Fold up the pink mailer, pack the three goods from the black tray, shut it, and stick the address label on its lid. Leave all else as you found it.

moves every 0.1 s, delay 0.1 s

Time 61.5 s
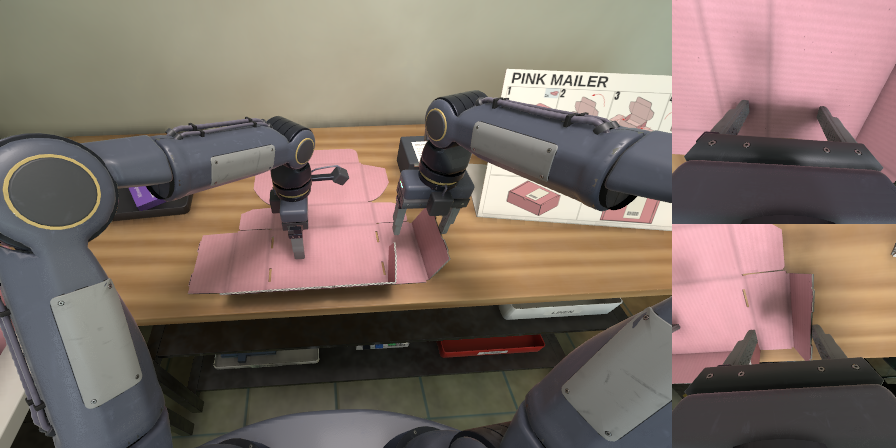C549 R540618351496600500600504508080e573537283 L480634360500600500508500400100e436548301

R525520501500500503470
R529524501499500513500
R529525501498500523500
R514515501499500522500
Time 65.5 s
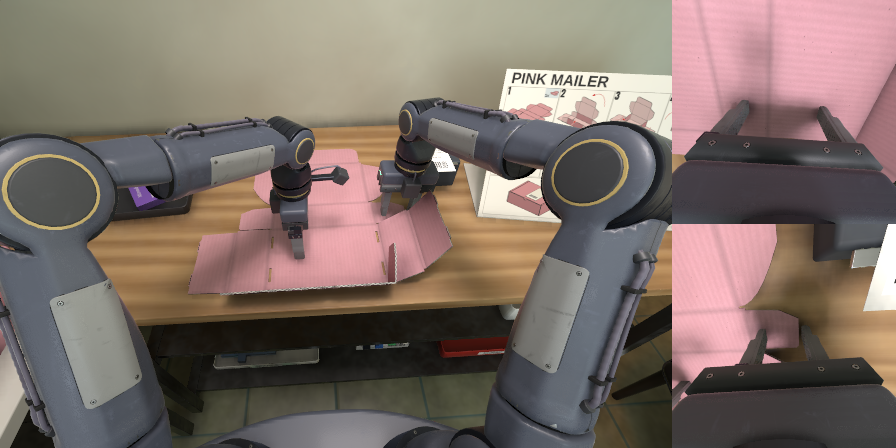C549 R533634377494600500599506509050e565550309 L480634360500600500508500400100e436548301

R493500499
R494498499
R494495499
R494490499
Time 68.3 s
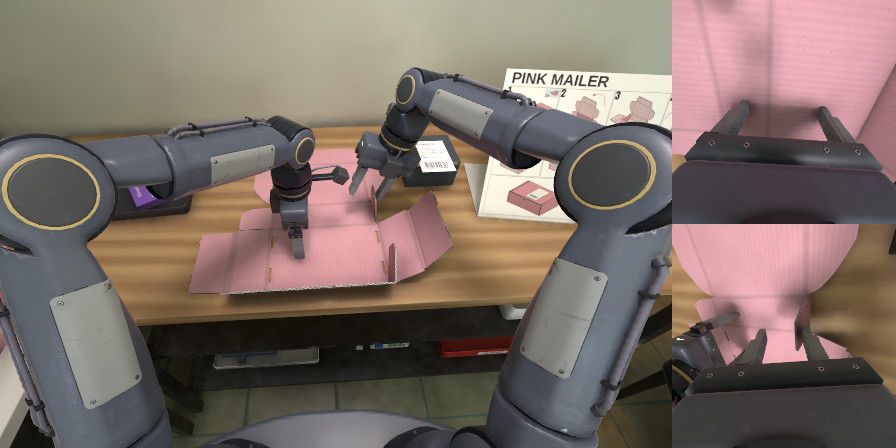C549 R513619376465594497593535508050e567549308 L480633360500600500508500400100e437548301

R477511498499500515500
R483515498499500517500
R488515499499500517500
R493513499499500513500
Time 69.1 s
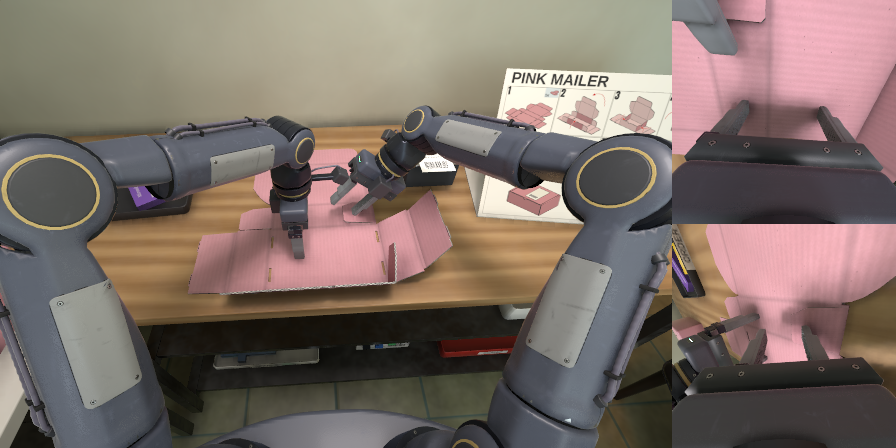C549 R503627375438578495578563507050e574555312 L480633360500600500508500400100e436548301

R510483500501500476500
R517479501503500468500
R523485502503500466500
R527493502503501471500
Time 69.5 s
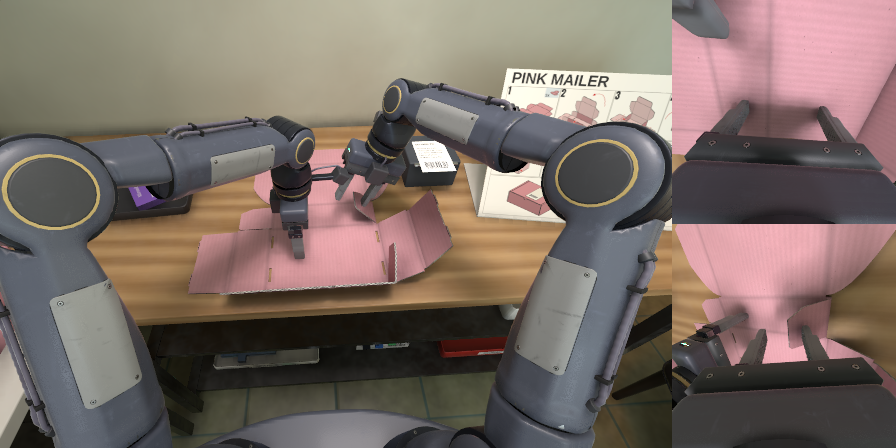C549 R508621375467594497594533509050e565550310 L480633360500600500508500400100e436548301

R525498502502501478500
R517500501501500487500
hold
hold
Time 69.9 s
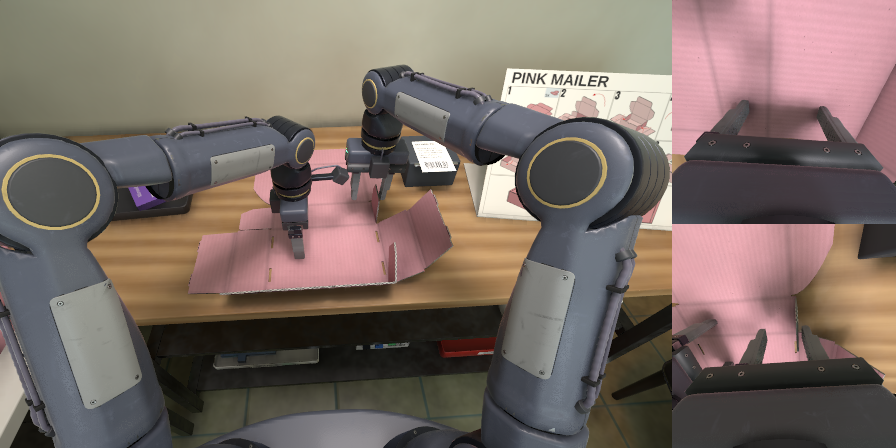C549 R516620376493600500599507509050e557548308 L480633360500600500508500400100e436548301

hold
hold
hold
hold
R497480492500483500540 L499497498
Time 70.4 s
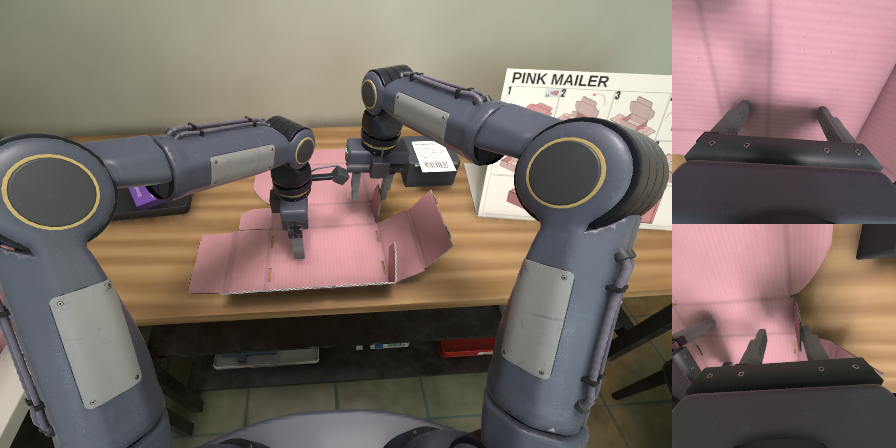C549 R516620376493600500599507509050e557548308 L480633360500600500508500400100e436548301

R493463482501465499540 L497482496500499500460
R487463468502456499540 L483465488503488496460
R481481458502457498540 L468456479506476492460
R477496454502457498538 L459455475506470490500
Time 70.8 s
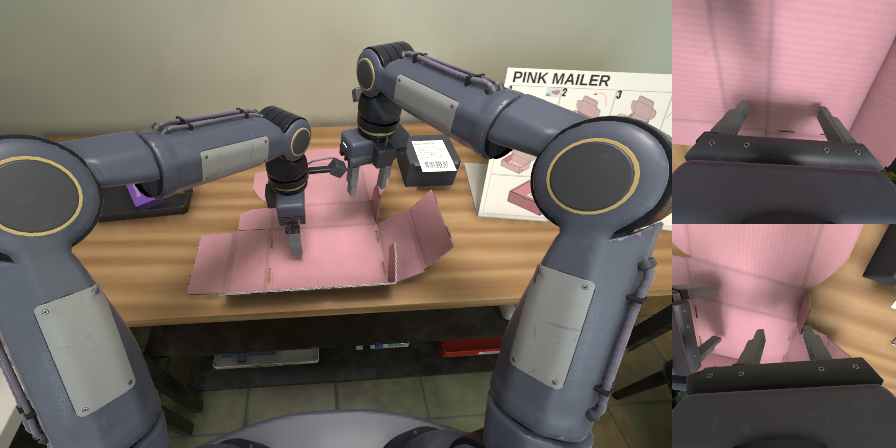C549 R514609369495600499588505547062e559545303 L478626357502600501514501401100e434545294

R476507456501457498500 L461458473505469490460
R480523463501457498500 L468469463505469490460
R483536472501456499500e504503506 L476480449506468490460
R489545484501458499500 L487495440506469490460
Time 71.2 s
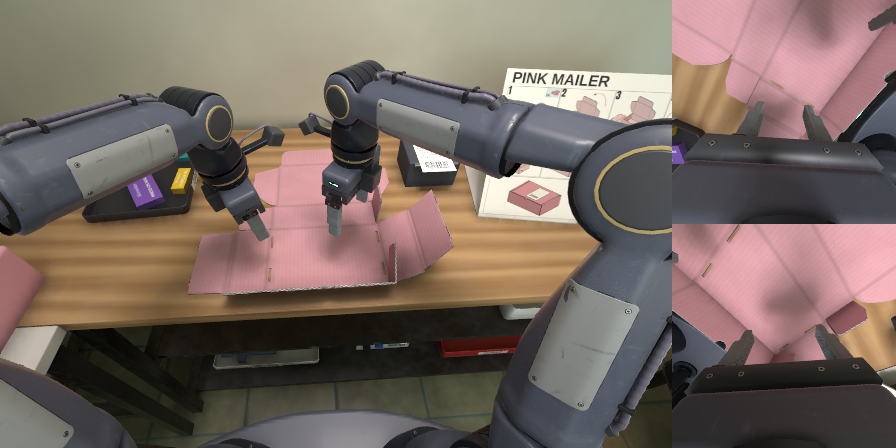C549 R505612351499600499544502590095e561541297 L462610345513598514556504417049e423536267

R493548493501460499500 L494503437506469490466
R496538497501474499500 L496507436505469490500
R499525498 L497510437505469489500
R500516499 L496523459505469490500
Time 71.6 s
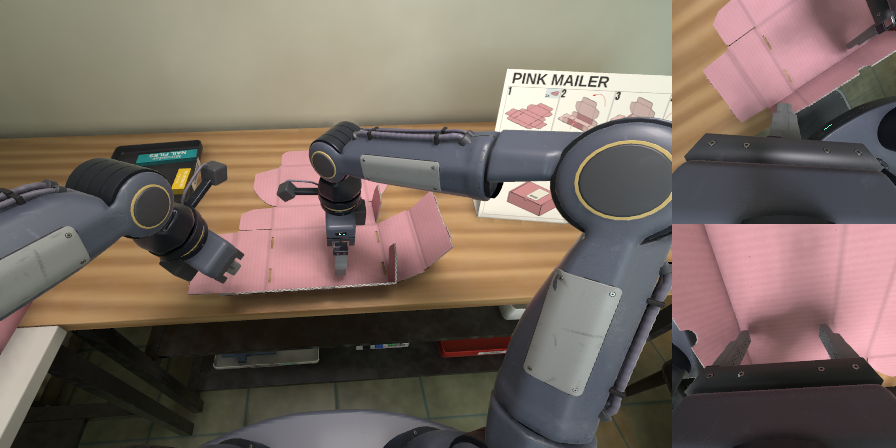C549 R501630347501600500492500600100e561545304 L459610320518594530587500451000e420537231

R501516500 L496538484505469490500
R501511501 L497544508505472491500
L497544521505474492500
R501511501 L498531527502481492500
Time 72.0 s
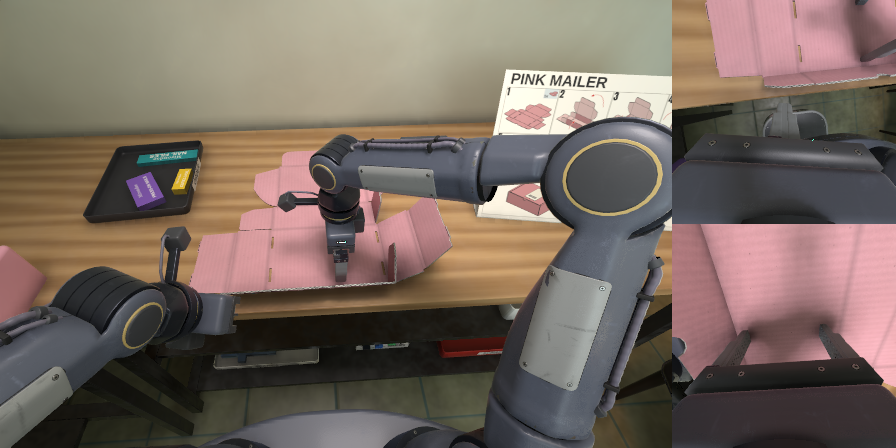C549 R501634347500600500491500600100e560546306 L457624312514588545599489492000e424541218

L497509527497491493500
L497492528493499493500
L500486527489503491500
L505486526487504489500
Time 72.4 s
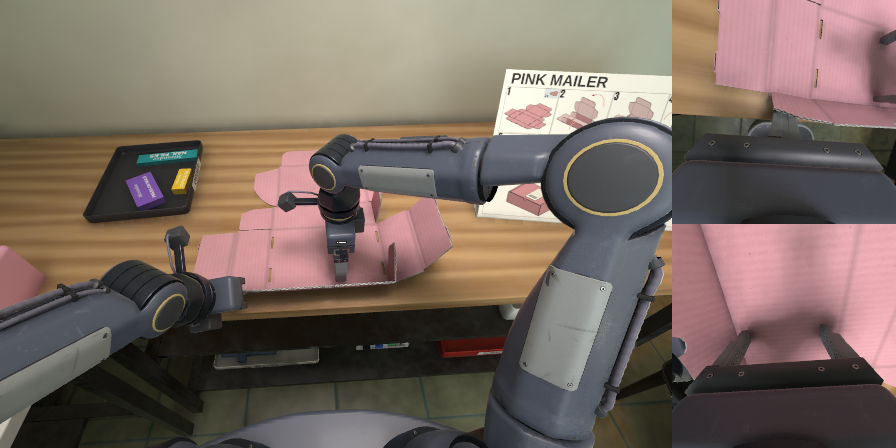C549 R501634347500600500491500600100e560546306 L455630322515588545597479509000e424535235

L511487525486505488500
L517489522487505489500
L522492517487506489500
L525495512487506491500
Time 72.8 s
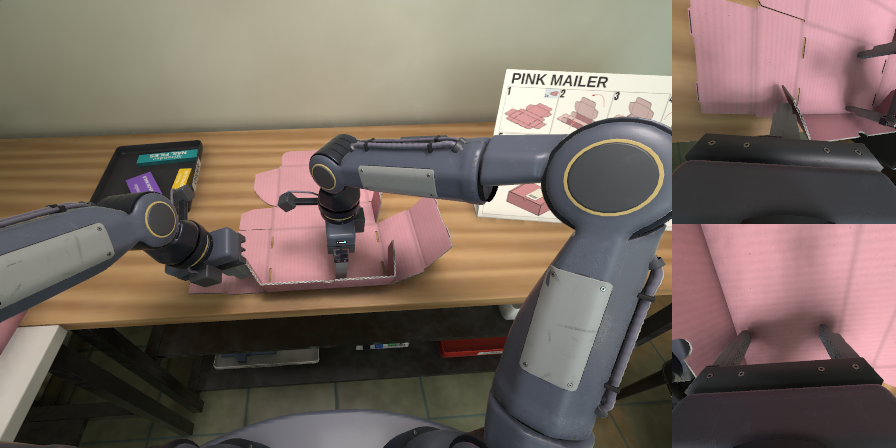C549 R501634347500600500491500600100e560546306 L459625332532591526593465508000e420535251

L527497507486506495500
L528500501489505498500
L528503495494503499500
L525506491
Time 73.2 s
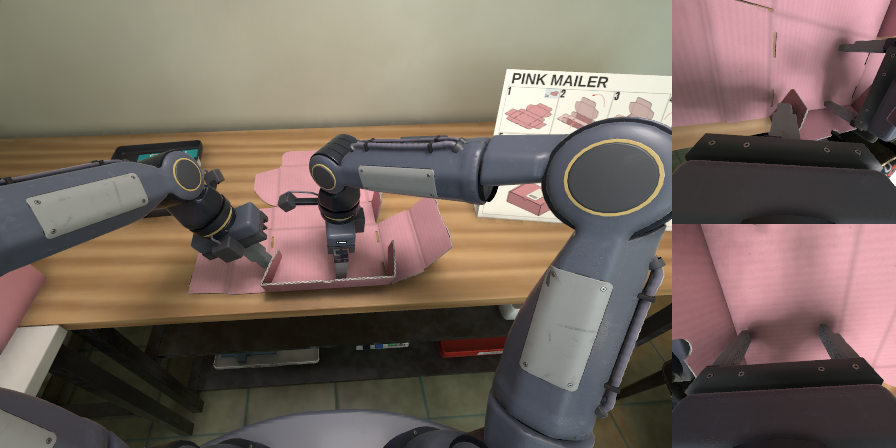C549 R501634347500600500491500600100e560546306 L470623335542591506590458508000e419537266

L521507487
L515507487
L509505490
L505503494
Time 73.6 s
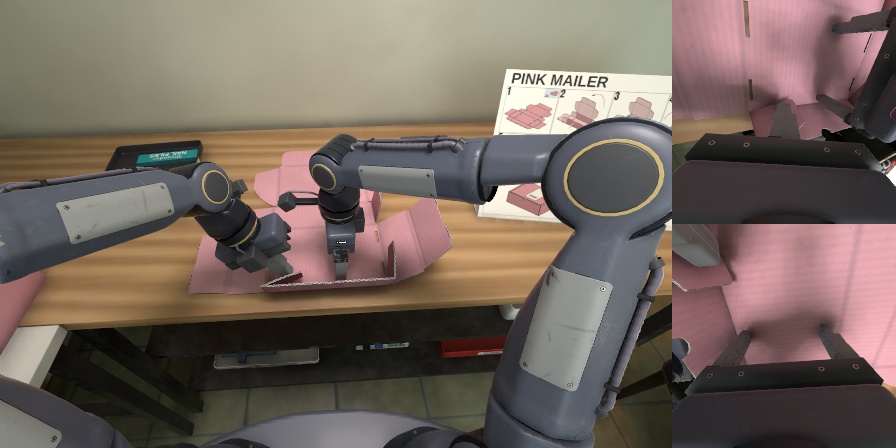C549 R501634347500600500491500600100e560546306 L479626331542591504590458508000e420537268

L502501497
L496498503
L487493513
L477490518501499500500
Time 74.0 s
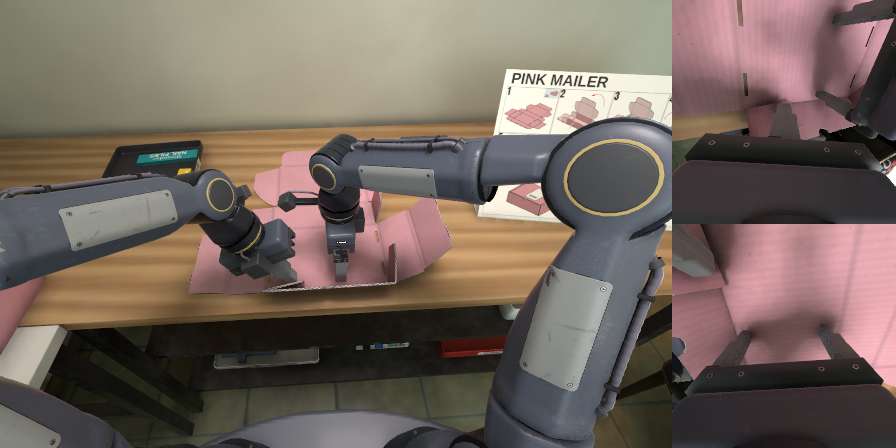C549 R501634347500600500491500600100e560546306 L480627330542591504590458508000e421537268

L469492515504498500500
L466496506508497502500
L466499498512495504500
L466499497510495508540
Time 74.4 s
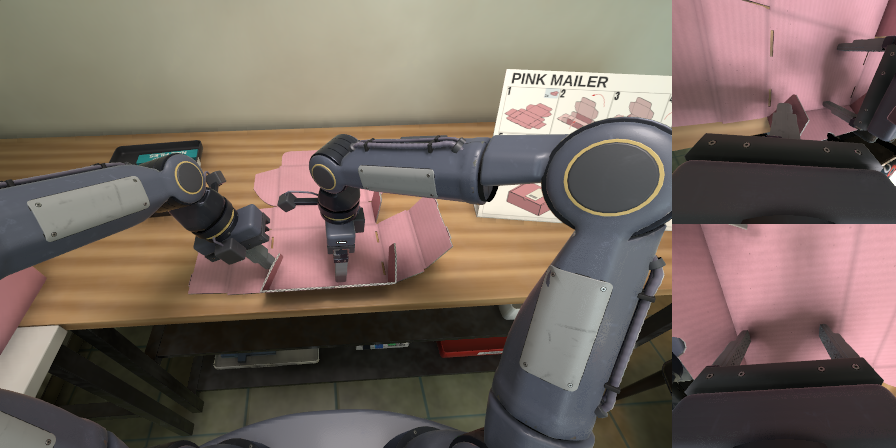C549 R501634347500600500491500600100e560546306 L468623335541590510590458508000e419536263

L460495504502498512540
L456494513494501514540
L456498516490502515540
L461509516490502516540
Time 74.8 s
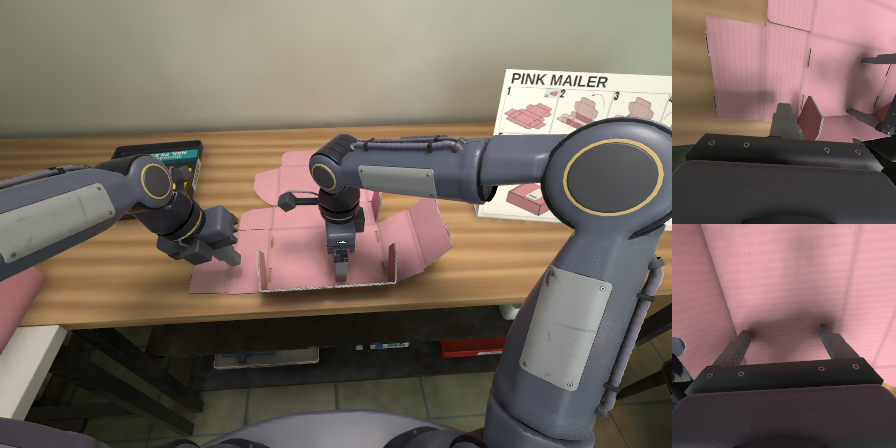C549 R501634347500600500491500600100e560546306 L452622337527595516595471509002e419536258

L470525515490502516540
L481530512492501513540e497511538
L492519506495500507535
L498505502499500502500
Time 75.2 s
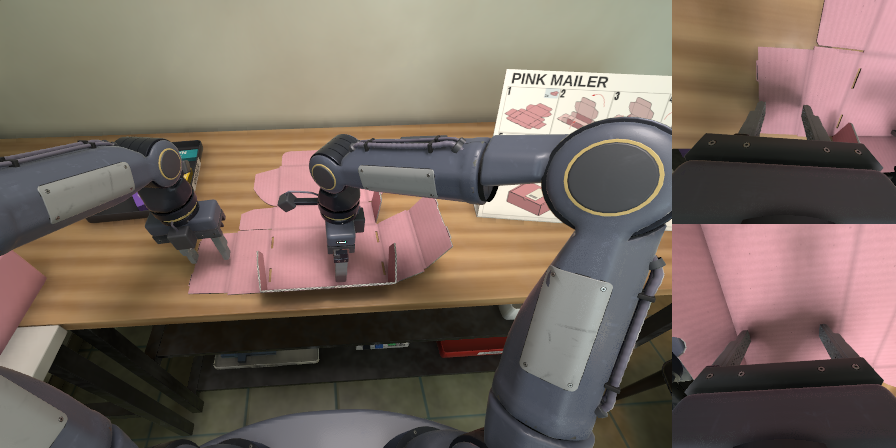C549 R501634347500600500491500600100e560546306 L439630342507600501599493509059e418539272

hold
hold
hold
L502505500
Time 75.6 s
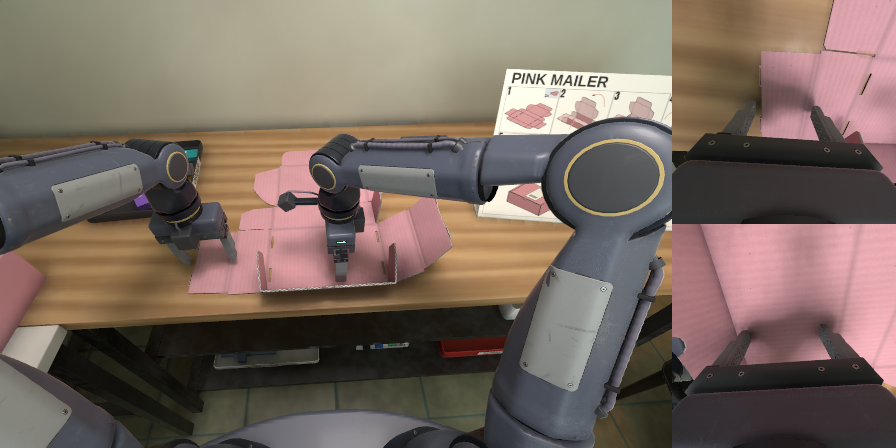C549 R501634347500600500491500600100e560546306 L438631343506600500599494509080e418540274

L503510500500501500500
L504509500
L505504500
L507501500
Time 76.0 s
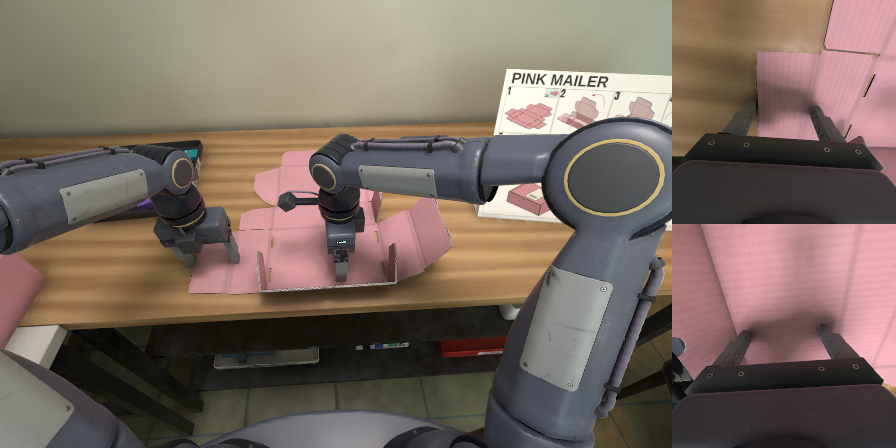C549 R501634347500600500491500600100e560546306 L439634343505600500600495508080e418540275

L508501501
L506498501
L506495500500500499500
L506491500
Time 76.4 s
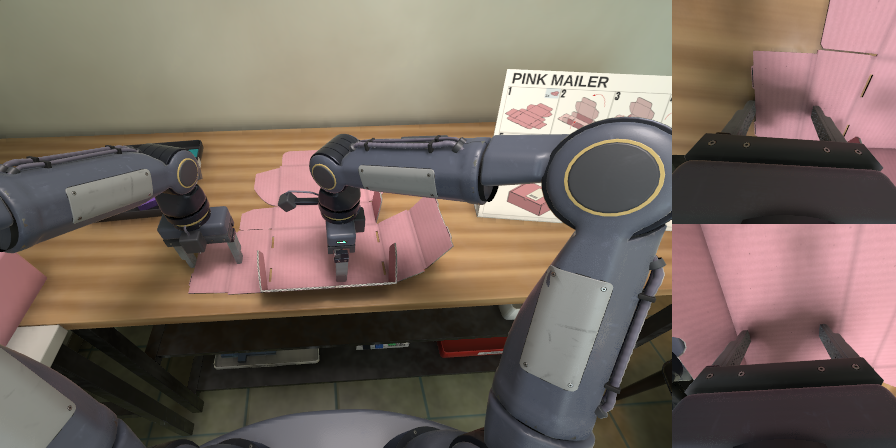C549 R501634347501600500491500600100e561546306 L440633343504600500600496508081e419540276

L507489500
L508486500
L510485501
L512484501
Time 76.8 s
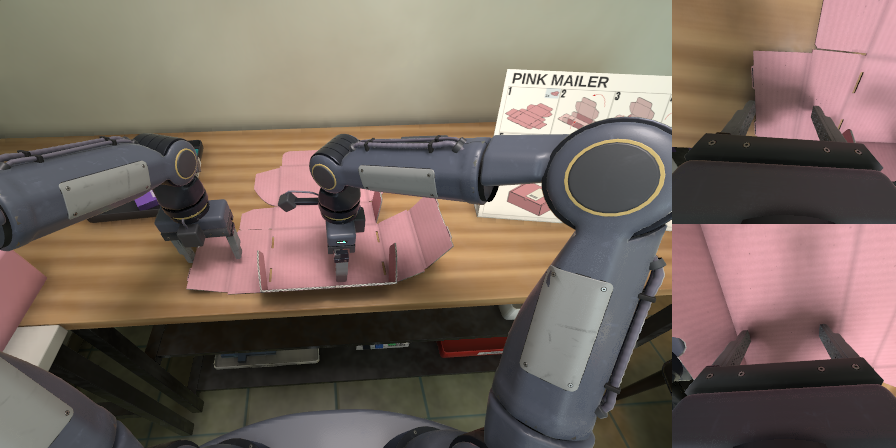C549 R501634347501600500491500600100e561546306 L441629343504600500600496508081e419539274

L514485501
L516486501
L517487501
L519488501
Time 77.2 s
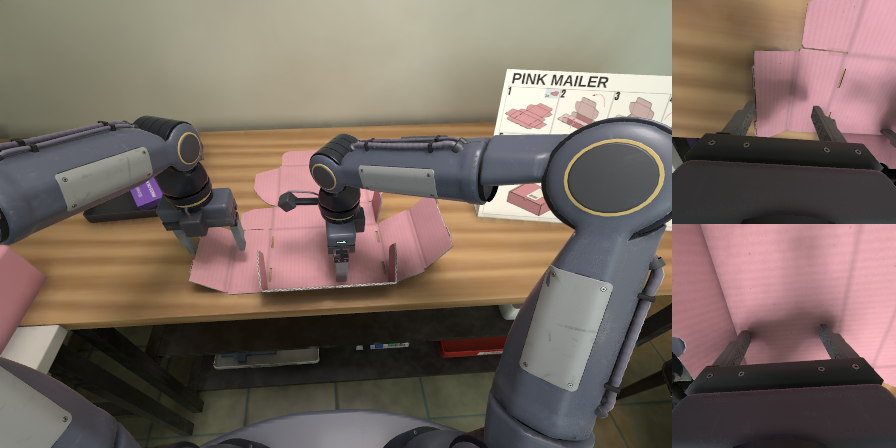C549 R501634347501600500491500600100e560546306 L445622343503600500600497509081e420539273

L520490501
L516494501
L510498501
L497504500
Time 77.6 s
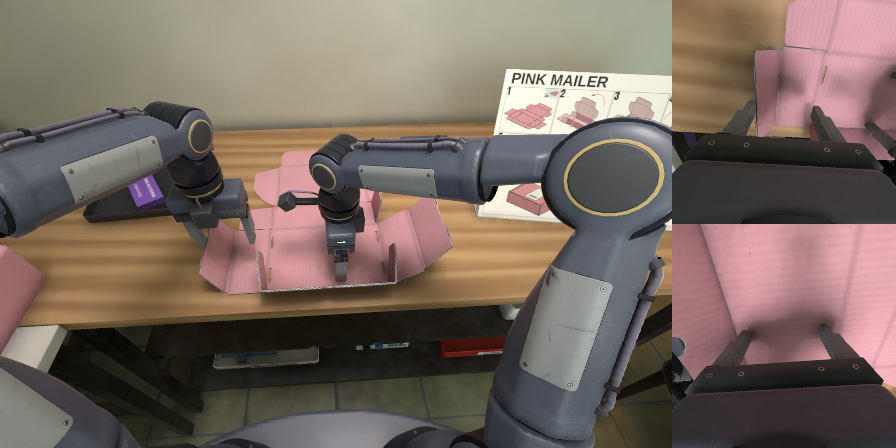C549 R501634347500600500491500600100e560546306 L450618344504600500600496508080e421538274

L486509499
L478516499
L476520498500500497470
L471525498501500487500
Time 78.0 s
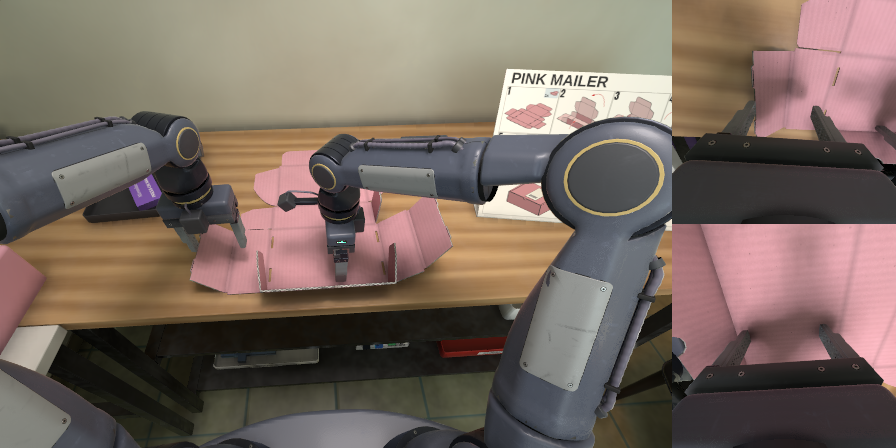C549 R501634347500600500491500600100e560546306 L444622343505600500600495508080e420538273

L471524498502500477500
L486515499502500478500
L507501501501500485500
L518482501501500489500
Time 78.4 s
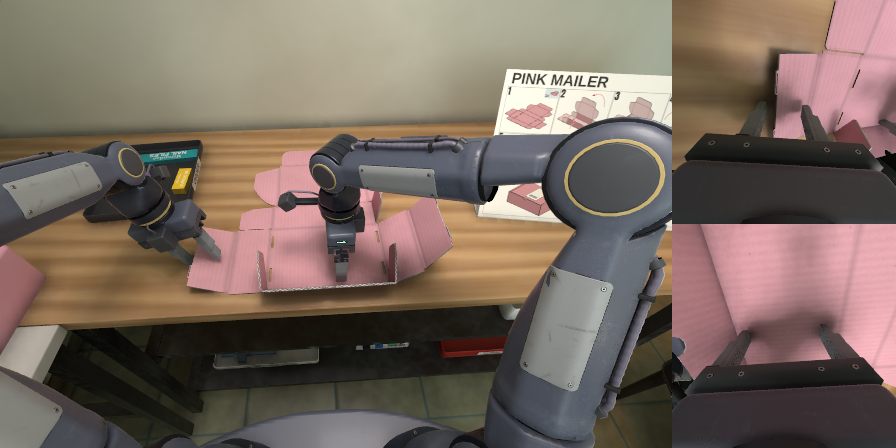C549 R501634347500600500491500600100e561546306 L436630343531595502595469508050e415540271

L517468501501500490500
L521461501501500491500
L527460502500500491500
L536461502500500492500
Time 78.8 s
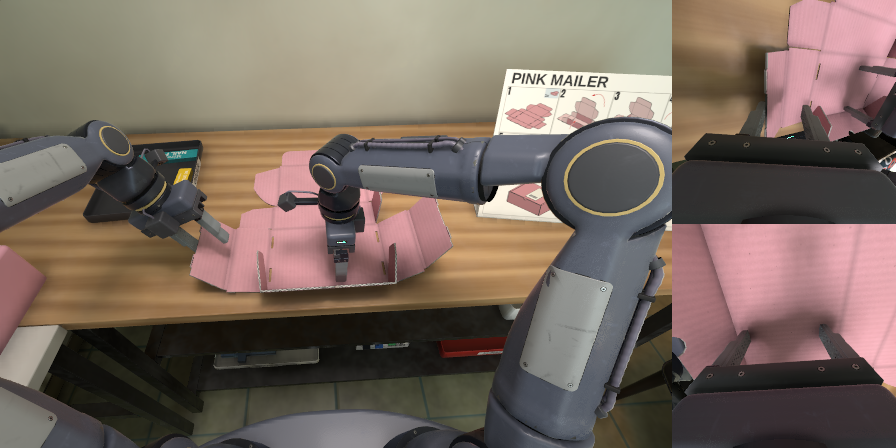C549 R501634347500600500491500600100e560546306 L444617343544590504590456507050e415539268

L540466503500500494500
L541473503
L536483503
L538490503
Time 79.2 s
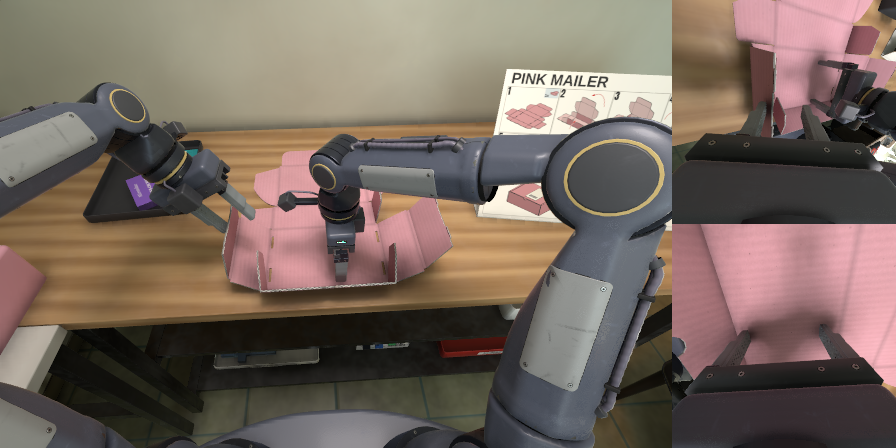C549 R501634347500600500491500600100e560546306 L460604345549587504587450507050e417538267

L540494503
L537499502
L530502502
L518503501
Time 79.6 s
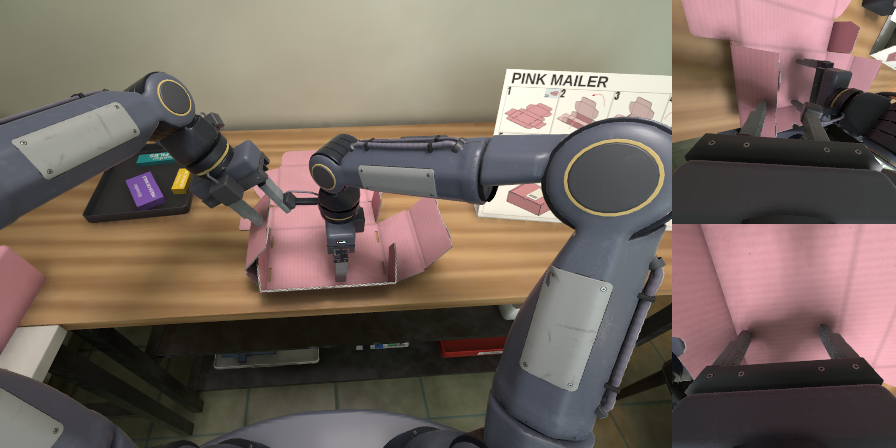C549 R501634347500600500491500600100e560546306 L475602346549587504587451507050e419538271

L503501500500500500500
L477500498500500507500
L455502497499500515500
L445512496499500520500
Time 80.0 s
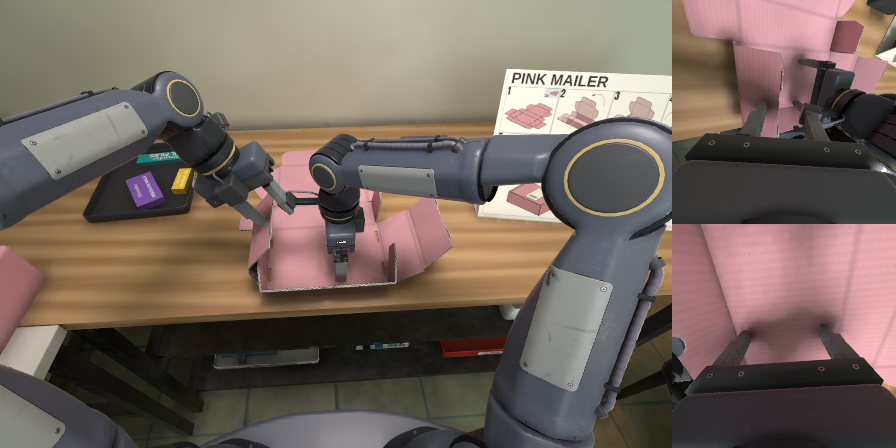C549 R501634347500600500491500600100e560546306 L472603345544590504590456507050e420538272

L444521498498500522500
L450520506498500521500
L463513519499500517500
L478507539500500511500
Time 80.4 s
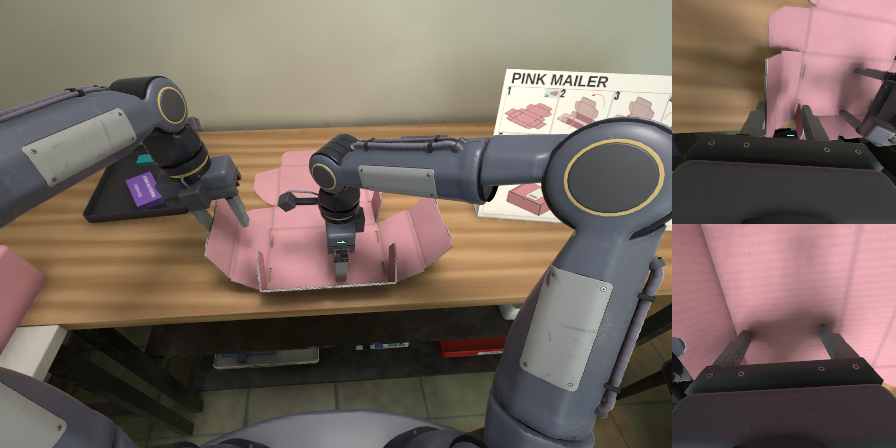C549 R501634347500600500491500600100e560546306 L451610346517599501598483508050e420538271

L489506554e503519551
L499515555500500502500
L504529546500500502500
L511544527500500502500
